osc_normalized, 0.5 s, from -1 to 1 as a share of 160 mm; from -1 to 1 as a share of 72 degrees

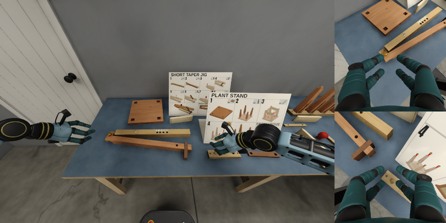R 414 -245 107, 37 32 -87, 64 -77 -1, 24, tips 19 -20 131, 19 20 131, -19 20 131, -19 -20 131. L 440 368 175, 50 -41 -76, -64 -77 -1, 25, tips 18 21 131, 19 -21 131, -19 -21 131, -19 21 131. Base. Head 0 45. Camera 132 0 618, 71 0 -71, 0 -100 0

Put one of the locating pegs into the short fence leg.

[0.002, 0.002, -0.053, -0.001, -0.001, 0.001, 0.56, 0.000, 0.000, 0.000, 0.000, 0.000, 0.000, 0.000, 0.000, 0.000, 0.000, 0.000, 0.000, 0.003, 0.000, -0.001, 0.000, 0.000, 0.000, 0.54, 0.000, 0.000, 0.000, 0.000, 0.000, 0.000, 0.000, 0.000, 0.000, 0.000, 0.000, 0.000, 0.000, 0.000, 0.000, 0.000, 0.000]
